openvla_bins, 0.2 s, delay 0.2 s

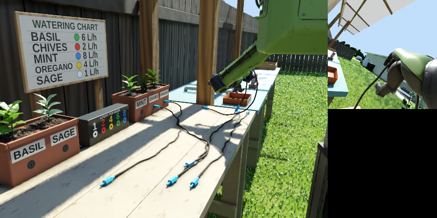R 411 -129 1274, 64 40 66, 51 -86 3, 40, tips 15 9 115, 15 84 116, 6 44 75, -10 40 66. Base. Camera 370, 0 -96 -26

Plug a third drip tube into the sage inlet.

129 128 128 128 128 128 105 128 128 128 128 128 128 128 128 128 128 128 128 128 128 128
